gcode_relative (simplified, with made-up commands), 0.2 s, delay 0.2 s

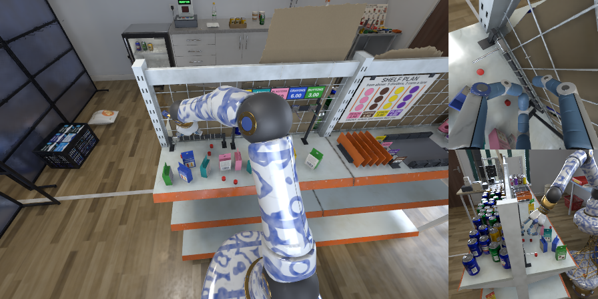R 652 229 143, 59 2 -81, 42 -86 29, 16, tips 0 -10 133, 23 13 147, -9 6 132. Base. Camera 19 142 681, 68 -8 -73, -11 -99 0

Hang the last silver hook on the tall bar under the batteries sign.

G91 G1 X9.2 Y25.0 Z-18.7 A-0.3 B1.1 C-0.2 S15.5
